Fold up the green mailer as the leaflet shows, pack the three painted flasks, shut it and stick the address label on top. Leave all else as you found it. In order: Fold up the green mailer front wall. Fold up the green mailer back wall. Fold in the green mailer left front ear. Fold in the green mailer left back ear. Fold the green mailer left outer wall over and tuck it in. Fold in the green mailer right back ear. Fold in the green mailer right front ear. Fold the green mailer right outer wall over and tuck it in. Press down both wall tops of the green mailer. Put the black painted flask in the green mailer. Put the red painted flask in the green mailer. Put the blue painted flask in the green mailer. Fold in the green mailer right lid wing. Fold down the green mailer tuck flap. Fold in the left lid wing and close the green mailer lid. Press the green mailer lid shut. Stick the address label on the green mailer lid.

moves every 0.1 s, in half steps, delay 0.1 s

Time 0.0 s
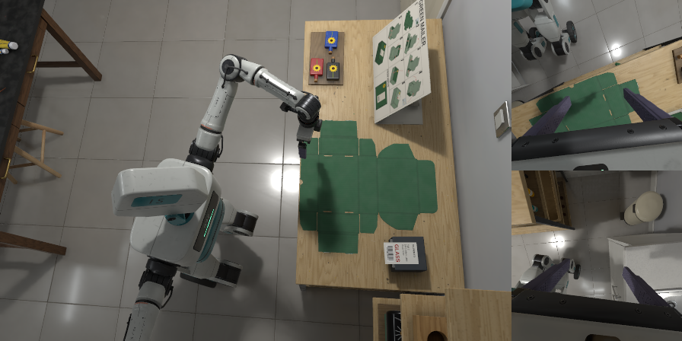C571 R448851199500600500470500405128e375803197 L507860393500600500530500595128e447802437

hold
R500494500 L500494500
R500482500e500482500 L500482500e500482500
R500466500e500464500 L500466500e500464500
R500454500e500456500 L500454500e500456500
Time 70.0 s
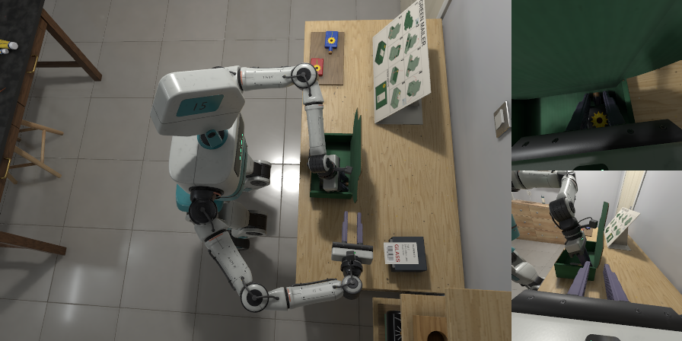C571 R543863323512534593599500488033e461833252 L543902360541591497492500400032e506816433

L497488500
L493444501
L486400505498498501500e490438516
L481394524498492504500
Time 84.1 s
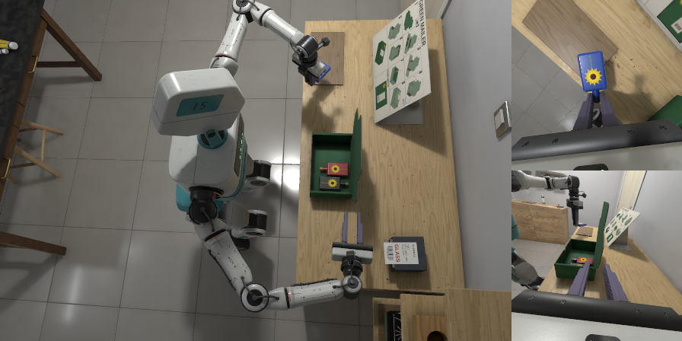C571 R543863323512534593599500488033e461833253 L512881462505600505570500429016e455818511

L490498370498546501500
L494498369497546500500
L506498370497544500500
L514498371497544500500e590468408
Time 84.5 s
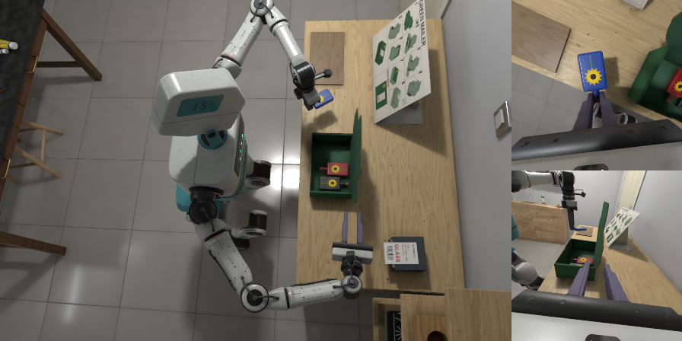C571 R543863323512534593599500488033e461833253 L510880434507600504541501409016e474809500

L523498371499544498500
L532496373499544498500
L546498380499540498500
L554498392497536497500
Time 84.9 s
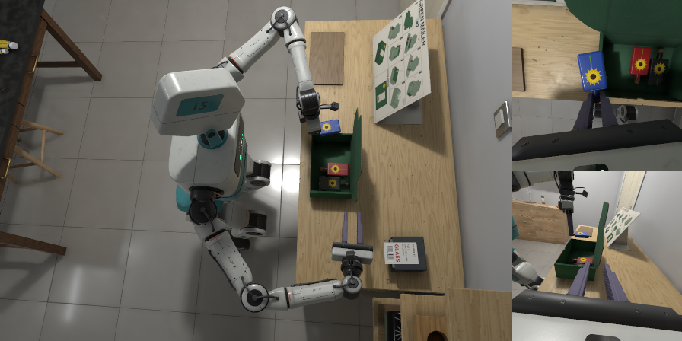C571 R543863323512534593599500488033e461833253 L516879404508600501505501400016e496803473

L536500431497522497500
L513500475
hold
hold
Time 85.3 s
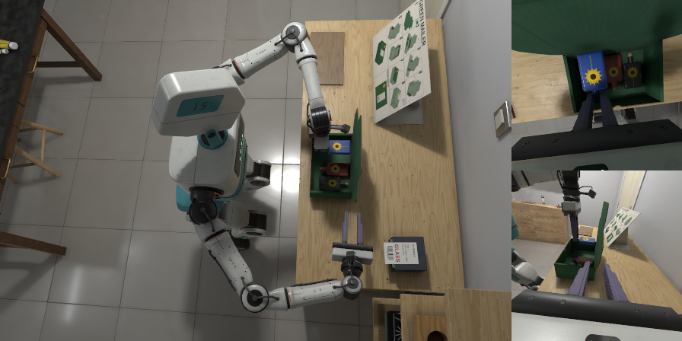C571 R543863323512534593599500488033e461833253 L522879392509600500492501400016e499804465

R510502502501496502500 L500528497
R515502505500494503500 L502558499
R514500507 L501568502e509528492
L500566500e508524493
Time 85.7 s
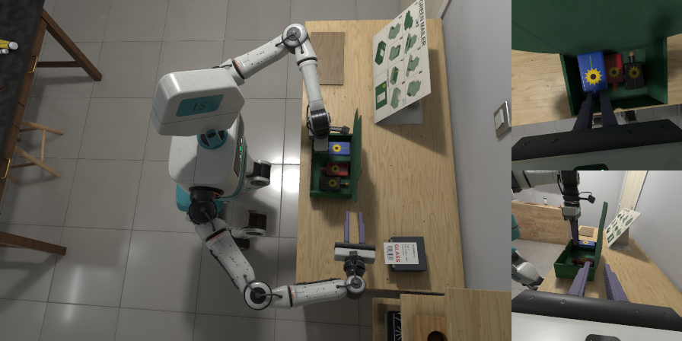C571 R545863323509534594600501490033e464833255 L523885392509600500492500400016e500807465

L499566498
L500562500
L501542502
L500522500500500500516
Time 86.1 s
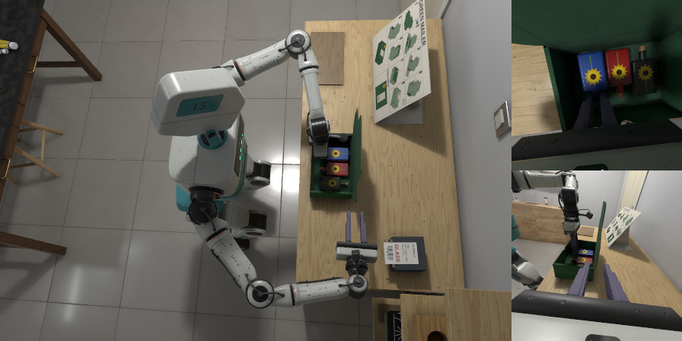C571 R546863324509534593600501490033e465833255 L522901392509600500492500400016e502814463

L500508500
L500508500
R500502500 L500506500
hold
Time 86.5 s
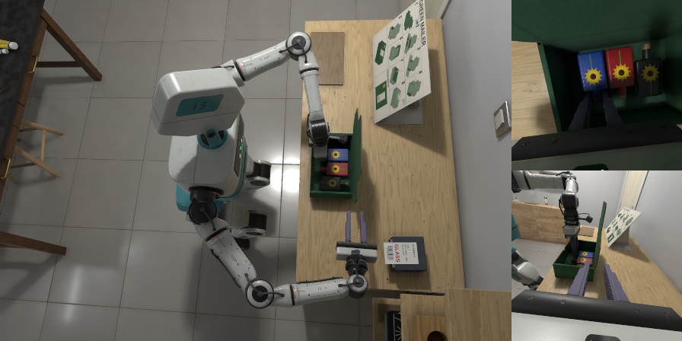C571 R546863324509534593600501490033e465833255 L523903392509600500493500400032e502815463

hold
L500488500
L500444500
L498398501498498501503
